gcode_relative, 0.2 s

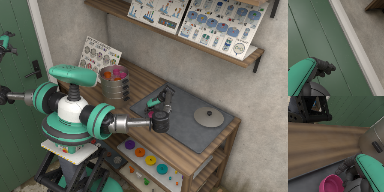R 474 -298 835, -1 -1 -100, -39 92 0, 40, tips 15 9 124, 15 85 125, 6 44 74, -10 40 66, -21 39 59. L 149 471 1309, 72 30 -62, -45 -48 -75, 96, tips 15 12 123, 21 -106 124, 4 -106 125, -13 -107 122, -28 -104 102. Base. Camera -699 -896 2052, 68 38 -63, 49 -87 0

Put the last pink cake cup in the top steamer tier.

T1 G91 G1 X0.0 Y0.0 Z0.0 A0.0 B0.0 C0.0 S39.2
T1 M100 (thumb) -0.1 2.2 0.0
T1 M100 (index) 0.0 -1.6 0.0
